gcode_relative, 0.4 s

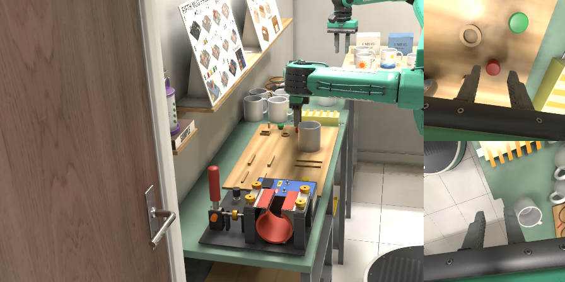R 454 -330 285, 0 -1 -100, 100 -8 0, 28. L 577 -101 55, 0 0 -100, 9 -100 0, 40. Base. Camera 69 1851 849, 38 -84 -39, -92 -38 -7

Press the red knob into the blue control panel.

T2 G91 G1 X0.2 Y-0.8 Z-3.1
